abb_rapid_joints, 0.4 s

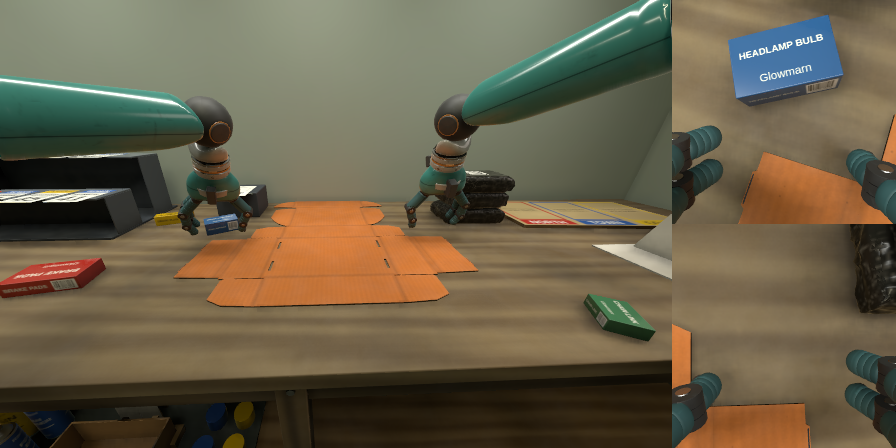R joints 93 44 -94 57 81 -57 129, 691 -256 860, 37 -14 -92, 0 -99 15, 78, tips 0 -48 146, 12 46 147, -12 46 147. L joints 75 36 -53 62 43 -82 143, 675 241 859, 37 26 -89, 28 -95 -16, 78, tips 0 48 145, 12 -47 147, -12 -47 147. Torso joints 469. Base. Head -2 23. Camera 200 -4 1056, 92 -4 -38, -4 -100 0
T_ROB_R: MoveAbsJ [93.3,43.7,-94.0,57.2,81.3,-57.4,128.7], vmax, fine, tool0;
T_ROB_R: g_MoveTo 77.7;
T_ROB_R: Set_thumb [0.0,-48.4,145.8];
T_ROB_R: Set_index [11.5,46.4,146.6];
T_ROB_R: Set_middle [-11.5,46.4,146.6];
T_ROB_L: MoveAbsJ [75.1,35.8,-53.0,61.8,42.7,-82.3,142.5], vmax, fine, tool0;
T_ROB_L: g_MoveTo 77.6;
T_ROB_L: Set_thumb [0.0,48.2,145.2];
T_ROB_L: Set_index [11.5,-46.6,146.6];
T_ROB_L: Set_middle [-11.5,-46.6,146.6];
Set_torso [469.0];
Set_base [0.0,0.0,0.0];
Set_head [-2.4,22.5];

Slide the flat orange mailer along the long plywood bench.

T_ROB_R: MoveAbsJ [91.9,42.7,-94.0,56.0,80.2,-56.0,129.1], vmax, fine, tool0;
T_ROB_R: Set_thumb [0.0,-49.0,145.7];
T_ROB_R: Set_index [11.5,46.8,146.6];
T_ROB_R: Set_middle [-11.5,46.8,146.6];
T_ROB_L: MoveAbsJ [74.0,35.0,-53.2,60.8,41.4,-80.4,143.0], vmax, fine, tool0;
T_ROB_L: g_MoveTo 77.8;
T_ROB_L: Set_index [11.5,-46.4,146.6];
T_ROB_L: Set_middle [-11.5,-46.4,146.6];
